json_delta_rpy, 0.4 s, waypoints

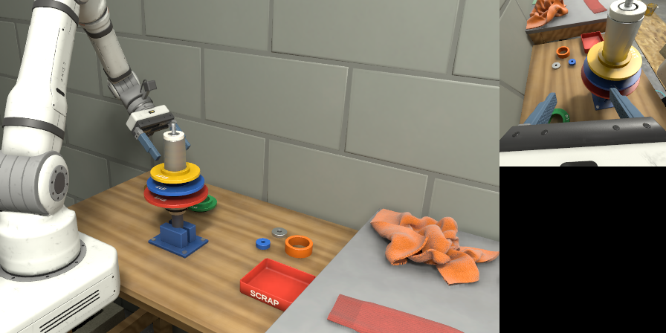R 467 28 203, -8 -78 -62, -99 11 0, 90. Camera -396 -773 643, 77 50 -38, 55 -83 2

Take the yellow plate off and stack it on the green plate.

{"arm": {"position": {"x": -66.6, "y": -16.7, "z": 33.8}, "rotation": {"roll": -0.5, "pitch": 0.3, "yaw": -3.9}}}
